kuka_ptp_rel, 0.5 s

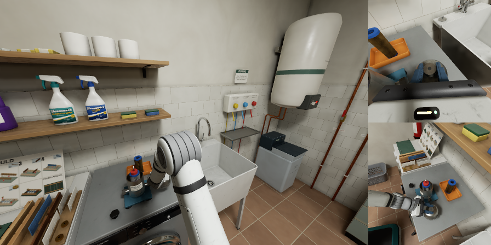R joints -18 31 116 -124 30 -34, 688 106 126, 80 -17 -57, -21 -98 0, 32. Torso joints 498. Camera 14 127 721, 91 -23 -33, -25 -97 0

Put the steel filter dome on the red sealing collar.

PTP_REL {A1 -2.81, A2 -10.55, A3 -5.37, A4 30.22, A5 -4.86, A6 -33.76}
GRIP(0.1)
